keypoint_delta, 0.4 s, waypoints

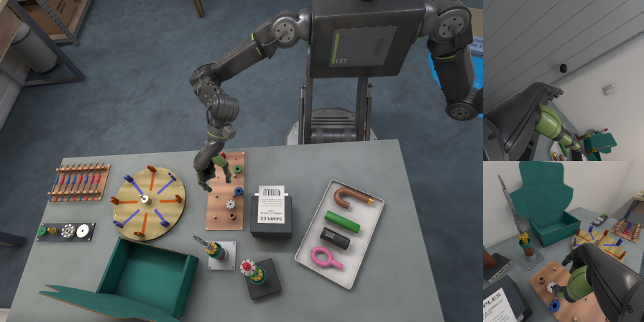R -196 746 315, 21 84 -50, -92 0 -39, 28, tips 15 17 124, 15 77 125, 7 43 74, -10 40 66, -21 39 59. L 577 591 353, -92 -8 -37, -36 -12 92, 96, tips 15 12 123, 21 -106 124, 4 -106 125, -13 -107 122, -28 -104 102. Base. Camera 878, -15 88 45, 99 17 0

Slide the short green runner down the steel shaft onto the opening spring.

R545562592486514519474516528t500500500i500500500m500500500r500501499l500500500 L500500501 B500500500
